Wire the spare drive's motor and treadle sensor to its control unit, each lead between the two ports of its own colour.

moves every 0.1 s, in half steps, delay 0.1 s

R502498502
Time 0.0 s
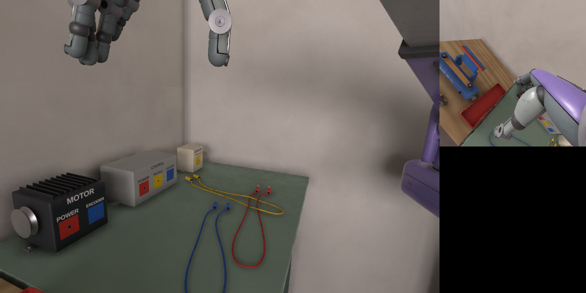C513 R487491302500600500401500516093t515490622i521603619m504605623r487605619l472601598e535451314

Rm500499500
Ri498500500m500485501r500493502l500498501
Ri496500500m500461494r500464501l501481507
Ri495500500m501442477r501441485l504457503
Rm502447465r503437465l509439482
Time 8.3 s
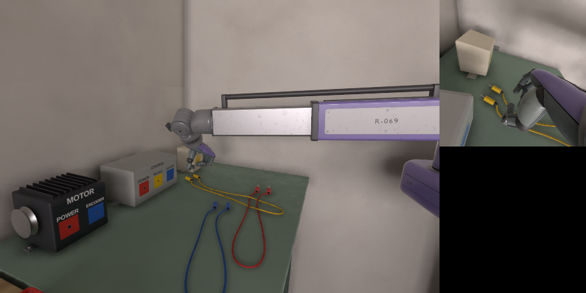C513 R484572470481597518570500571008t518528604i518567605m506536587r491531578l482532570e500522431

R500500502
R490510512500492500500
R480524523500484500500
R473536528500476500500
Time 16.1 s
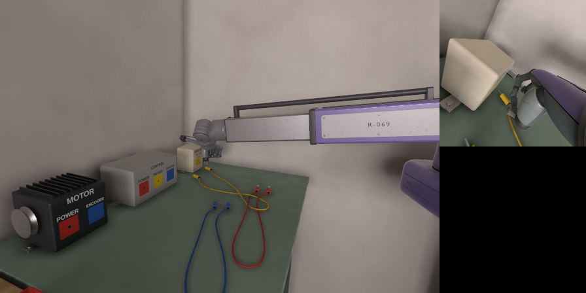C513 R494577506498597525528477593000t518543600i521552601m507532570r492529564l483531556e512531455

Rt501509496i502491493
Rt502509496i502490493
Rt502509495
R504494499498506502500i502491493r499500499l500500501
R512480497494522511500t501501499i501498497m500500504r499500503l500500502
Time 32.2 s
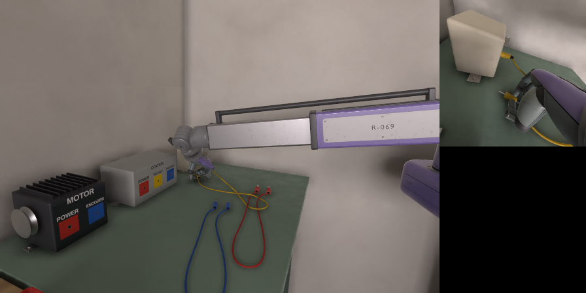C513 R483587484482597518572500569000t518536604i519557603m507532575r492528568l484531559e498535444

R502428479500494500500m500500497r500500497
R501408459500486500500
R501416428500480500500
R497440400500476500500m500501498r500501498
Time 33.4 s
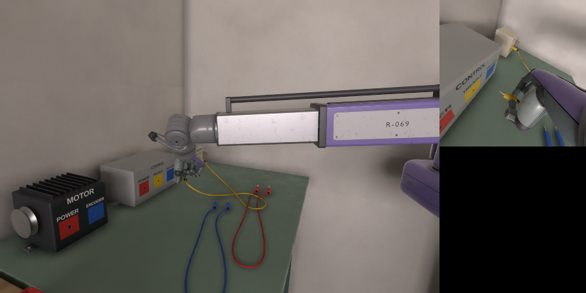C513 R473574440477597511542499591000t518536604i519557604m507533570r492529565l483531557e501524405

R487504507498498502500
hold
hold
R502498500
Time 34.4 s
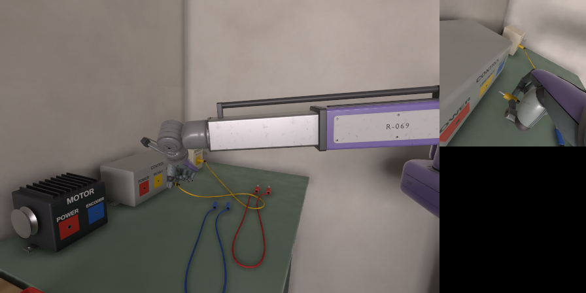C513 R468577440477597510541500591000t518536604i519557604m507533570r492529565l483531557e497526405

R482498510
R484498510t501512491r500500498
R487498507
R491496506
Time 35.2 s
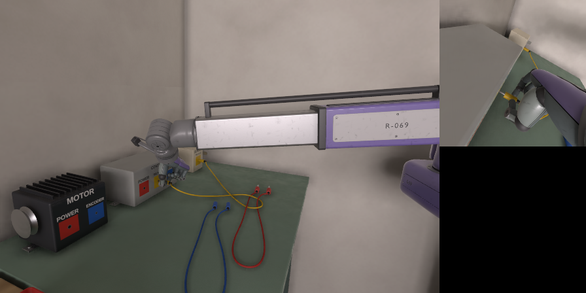C513 R462577443479597510541500591000t518537604i519557604m507533570r492529564l483531557e490526408

R495498505
R497498505
hold
hold
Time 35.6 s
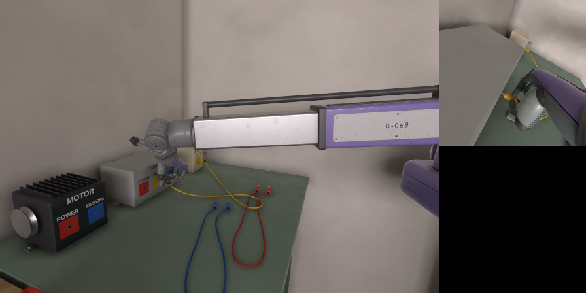C513 R461577443479597510541500591000t517537604i519557604m507533570r492529564l483531557e488526408

R495500503500504500500t503519486i504482487m500500501r499500499l501500501
R489500504500506500500t505526478i506477479
R487500505500508500500i506476479
R486500503500506500500t506528476i506476479
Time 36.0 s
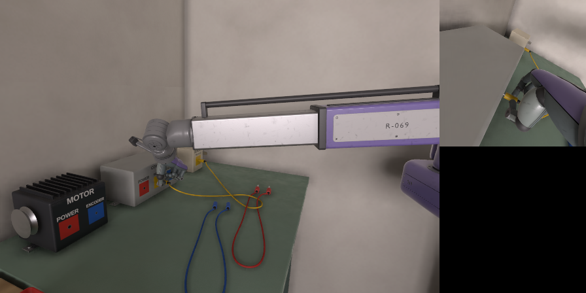C513 R460577443479597510543500590000t516537604i519557603m507533570r492529564l483531557e487527408

R487500505500506500500m500500499
R485500505500506500500
R485500505
R487500505500502500500
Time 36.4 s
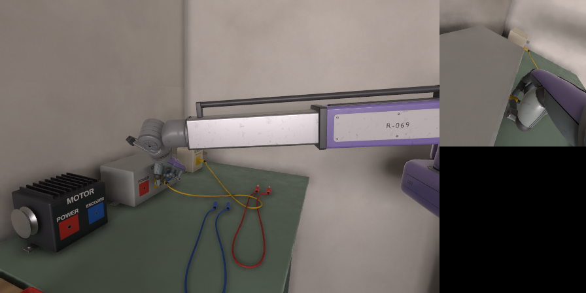C513 R459577444479597512547499588000t516538604i519557603m507533570r492529564l483531557e484527408

R487500507500498500500
R486502509500492500500t507526477i507475477
hold
R487502507
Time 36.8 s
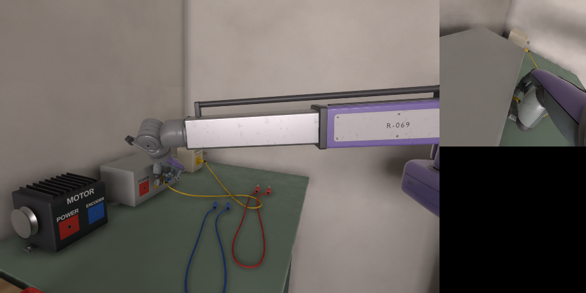C513 R458577444479597512546499589000t514538604i519557604m507533570r492529564l483531557e483527409

hold
hold
R493502506498496498500
R498502502
R504502501500496498500
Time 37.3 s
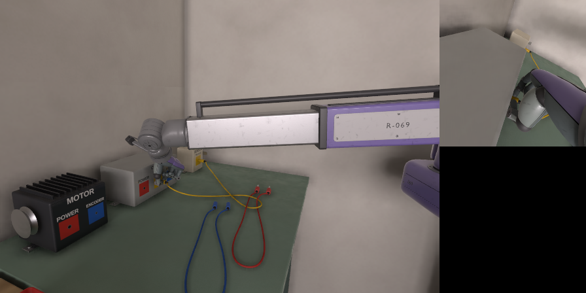C513 R458577444479597511544500590000t515538604i519557603m507533570r492529564l483531557e484527409

R506500501500496500500
R506500501
hold
hold
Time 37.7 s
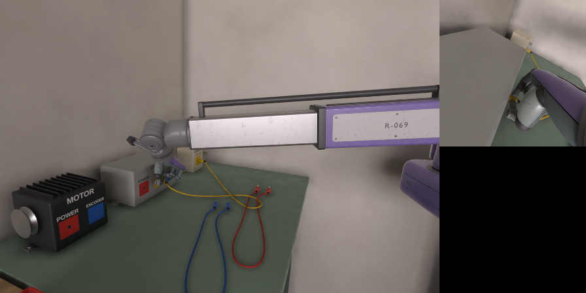C513 R459577444479597511542500591000t517538605i519557603m507533570r492529564l483531557e486526408

R500500502
R497500505t503522483i505480484r500500499
R495500505t501508495i502492495l500500501
Rt501500500i500501500r500500499l500500499
Rt501499500r499500500l500500499
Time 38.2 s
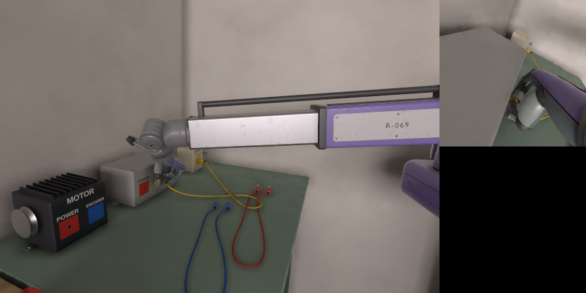C513 R458577444479597510542500591000t516537605i520557604m507533570r492529564l483531557e485526409

Rt501499500r499500500l501500500
Rt501499499i499500500r500500501l500500501
Rt501497500i499502501r501500500
Rt501493500i499506501m500500504r500500503l500500502
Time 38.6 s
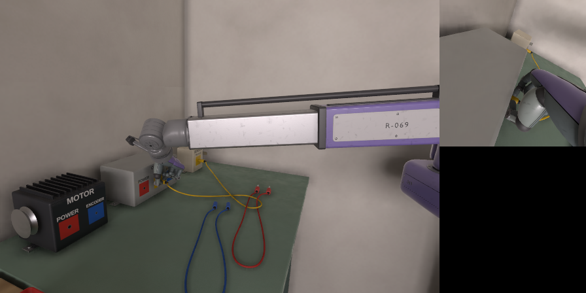C513 R458577444479597511542500591000t516535605i519559604m507533570r492529565l483531556e485526409

Rt502493500i499507501m500501507r500501505l501499506
Rt501496499i499505501m500502512r499501505l500501510
R504496499t501500499i500501500m500502508r500501504l500500506
R506488499t500498499i500503500m500502506r500501503l500501504
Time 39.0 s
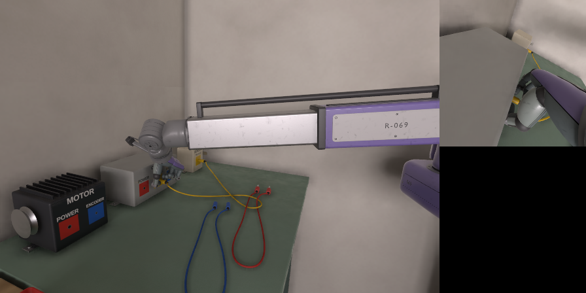C513 R458577445479597510542500591005t517529604i518566605m507534578r492529571l483531563e485527409

R508480498m500502504r500501503l500501502
R506468499t500498500l500501502
R510460498m499501503r499501503l500501502
R527448490m499501502r499501503l500501502
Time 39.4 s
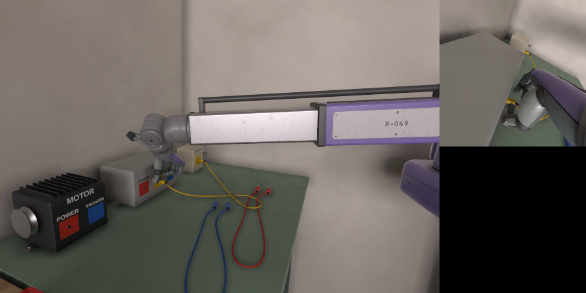C513 R459573444479597510542500591009t518527604i518568605m507536583r492531574l482532566e486524409

R549442481m500501502l500501502
R575454470m500500502r500500502l500501502
R594472459l500500502
R601488456
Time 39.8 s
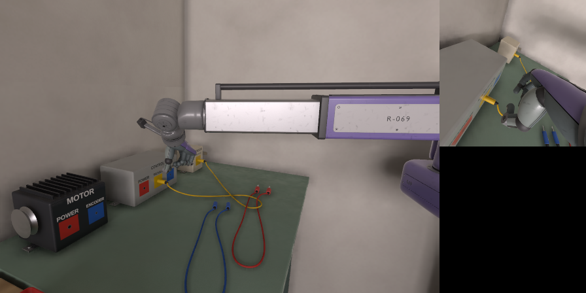C513 R470563439478597510542500591010t518527604i518569605m506536586r491531577l482533568e495515405

R597494459l500500503
R579498469500500498500l500500501
R555500478l500500501
R527500490l500500501
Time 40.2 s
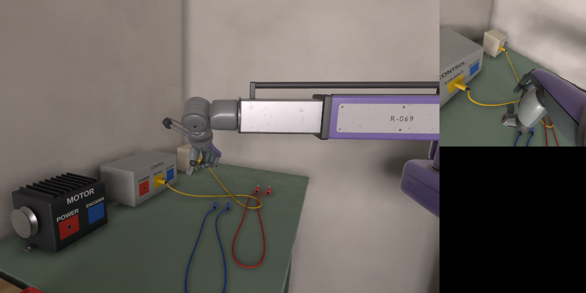C513 R488562431478597511542499591010t518527604i518568605m506536586r491531578l482532570e514513397

hold
R502498502
hold
B500501500
B504506500
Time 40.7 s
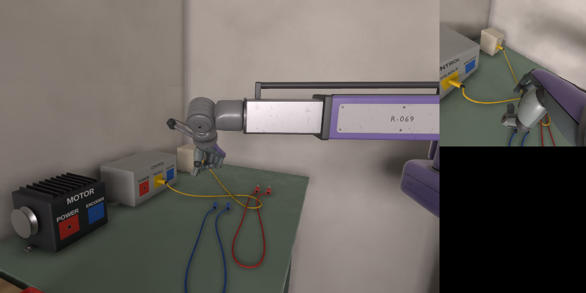C513 R490562430479597510542499591010t518527604i518568605m506536586r491531578l482532570e517513396

B510516500
B517529500
B523539500
B528547500
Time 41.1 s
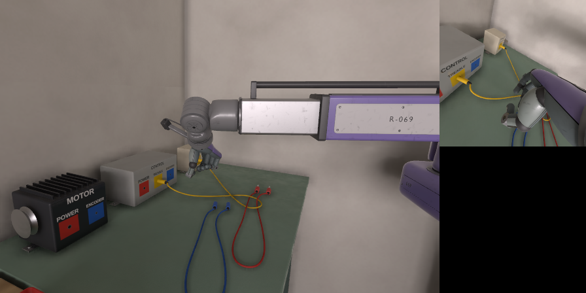C513 R485562425479597510542500591010t518527604i518568605m506536586r491531578l482532570e512513391

B532552500
B533555500
B532553501
B530549501
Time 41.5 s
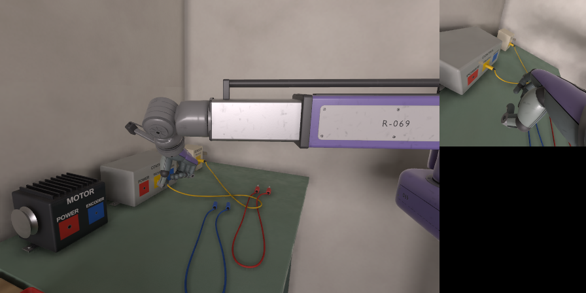C513 R469562406479597510542499591010t518527604i518568605m506536586r491531578l482532570e496513372

B526542500
B521535500
B514523500
B507511500
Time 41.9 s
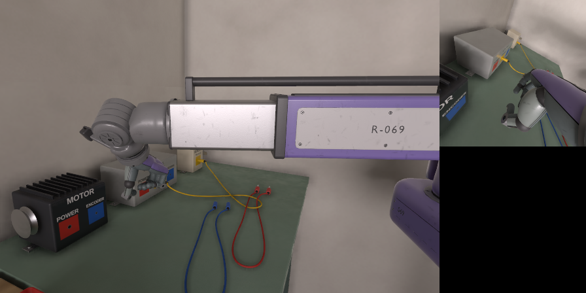C513 R455562389479597510542499591010t518527604i518568605m506536586r491531578l482532570e482513355

hold
hold
hold
R500500498
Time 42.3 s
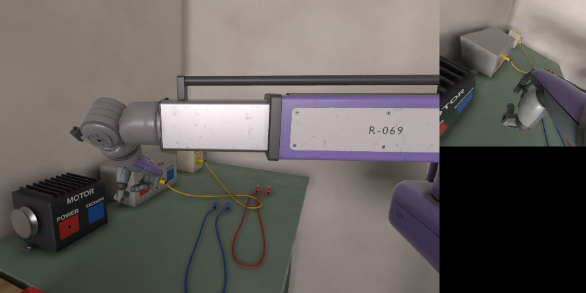C513 R453562387479597510542500591010t518527604i518568605m506536586r491531578l482532570e480513353

hold
hold
R519500510498504500500t500501500i500499500
R537500521498514502500t500502499i500498499
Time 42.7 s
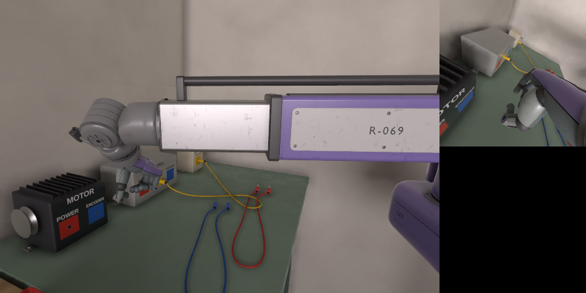C513 R453562387479597510542499591010t518527604i518568605m506536586r491531578l482532570e480513353

R562500532496534509500t500507498i500494498m500499497r500499497l501500498
R580500540493552514500t500502500i500498500m500501500r500500499l501500500
R590500546489564515500t500499501i500501501m500501501r500501500l501500501
R590500548491570514500m500501502r500501501l500500502
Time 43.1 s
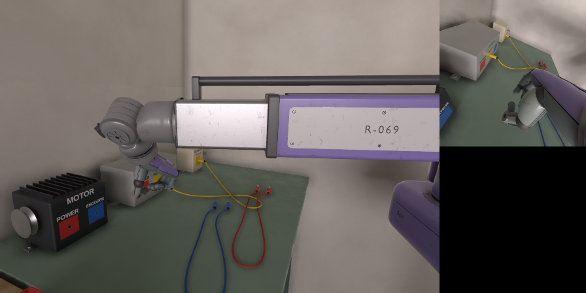C513 R464563393476596512560505580003t518532603i518565604m506535585r491531577l482532569e487513359

R590502546492572512500
R590504546496574509500
R587506545497574505500
R585512545496574501500
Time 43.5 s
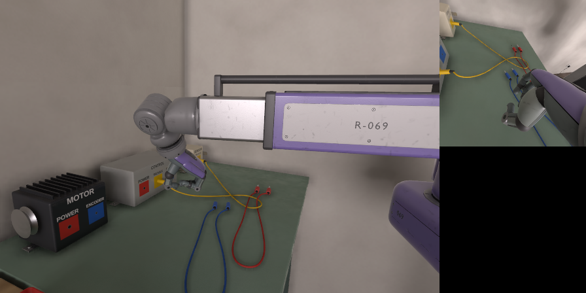C513 R482563402474595520590516540008t518528604i518567605m506536587r491532578l482532570e496512371

R577522543497562497500
R563530536498548492500
R540530522498528492500
R519526512496512493500
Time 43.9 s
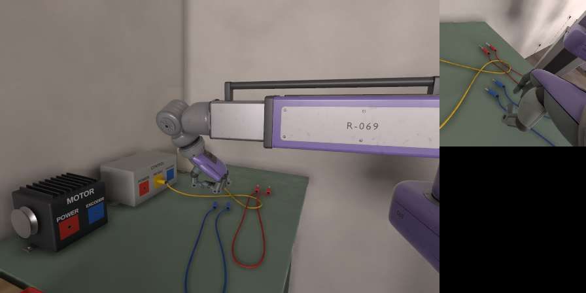C513 R498568411486595527599515498008t518528604i518567605m506536587r491532578l482532570e501515385

R507516505
hold
hold
hold
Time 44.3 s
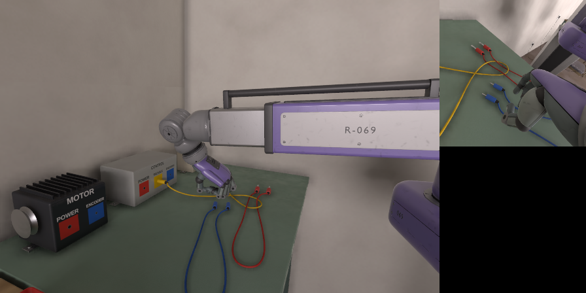C513 R501571412490596526599512492008t518528604i518567605m506536587r491532578l482532570e501519388

hold
R501512516501500496500
R503528532500500492500
R503542542499500488500
R503548540499500486500
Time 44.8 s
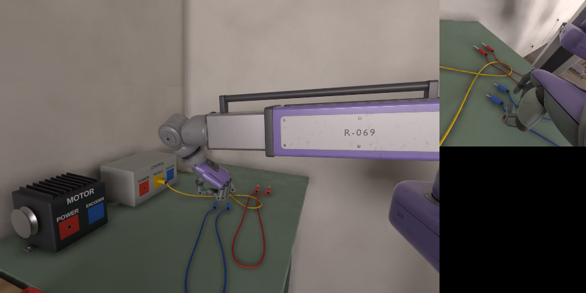C513 R501575416494596526599508492008t518528604i518567605m506536587r491532578l482532570e499522390

R503546532499500488500
R502540520500500492500
R502530508
R500518502
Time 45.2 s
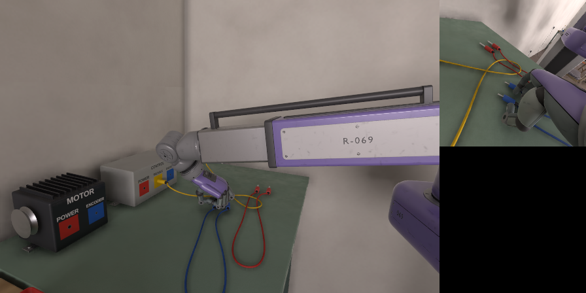C513 R502585422502597526600500492008t518528604i518567605m506536587r491532578l482532570e495532397

R502510500
R502506500
hold
Rt500502500i500499500
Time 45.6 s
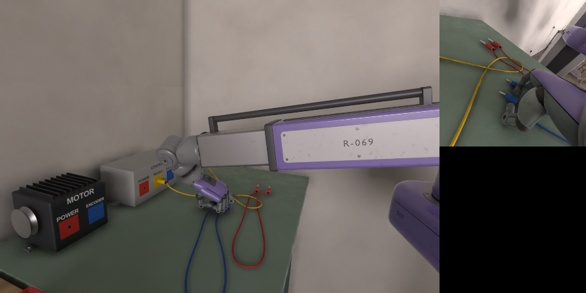C513 R502587422502596526600500492008t518528604i518567605m506536587r491532578l482532570e495534397

Rt500505500i500496500
hold
Ri500496500
Ri501496500
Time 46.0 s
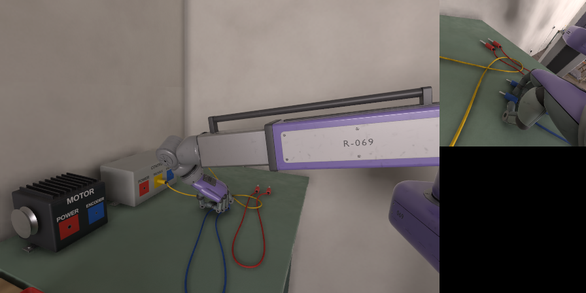C513 R502587422502596526600500492003t518532604i518564605m506536587r491532578l482532570e495534397

Rt500502500i501495499
Ri501495499
Rt499503500i500495499
Rt500500499i500498499
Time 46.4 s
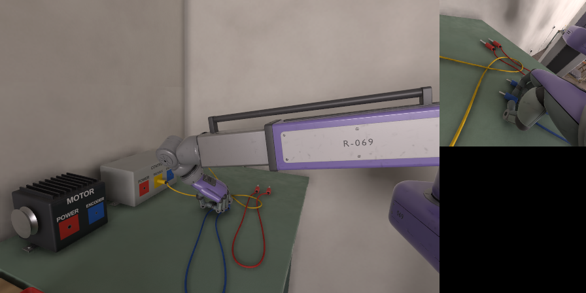C513 R502587422502596526600500492000t518534604i519559604m506536587r491532578l482532570e495534397

Rt500505497i501495497m500499497r500499497l501500498
Rt501510494i502490493m500498496r500499496l502499496
Ri502491494m500498496
Rt500505498i501495497m500498496r500499496l502500496
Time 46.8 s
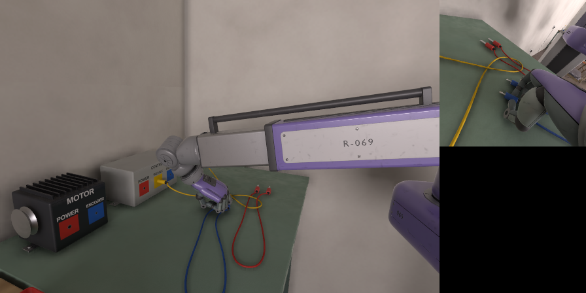C513 R502587422502597526600500492000t518536603i519558603m506535584r491531576l482531568e495535397

Rt500503498i501496498m500498496r500499496l502500496
Rm500499496r500499496
Rm500499496r500499496l501499496
Rt500502498m500499496r500499496l500499496
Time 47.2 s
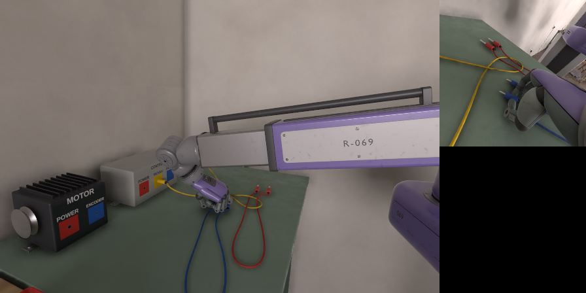C513 R502587422502596526600500492000t518536603i519559604m506533579r492530572l484531563e495534397

Rm500499496r500499496
Rm500499496r500499496l500500497
Rm500499496r500499496
R500502500
Rm500500497r500500496l500501499
Ri501494497
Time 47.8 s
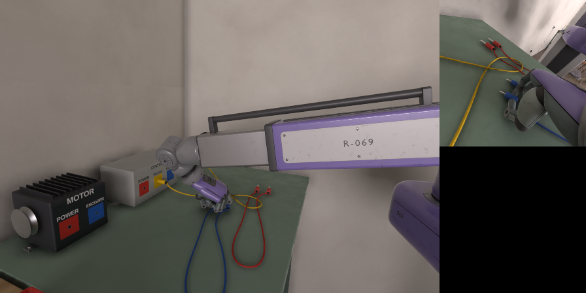C513 R502587422502596526600500492000t519536603i519559604m507532572r492528566l483531557e495535397

Rt500504498i501493496m500501498
Rt500505497i502492495r500501497
R502492500t500507496i502490494
R502478500501500504500t500508495i502489493
R497454495504496507500t500507495i500490494m500500499
